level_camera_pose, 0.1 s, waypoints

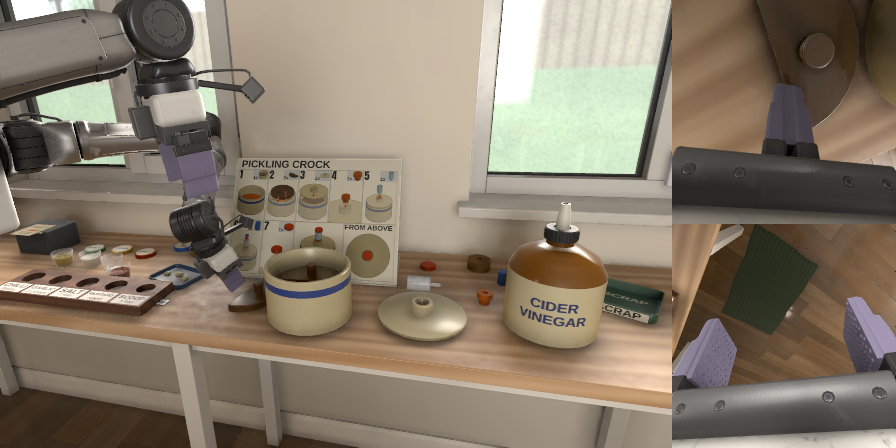R -190 108 517, 8 100 6, 53 1 -85, 94. L -239 415 826, 30 92 25, 64 0 -77, 0. Base. Camera 466, -1 33 95, 100 3 0
R452527379508600506553501415094 L440604456530592525564500423000 B500500500

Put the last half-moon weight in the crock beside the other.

R453527379 L446598459530592525564500423041
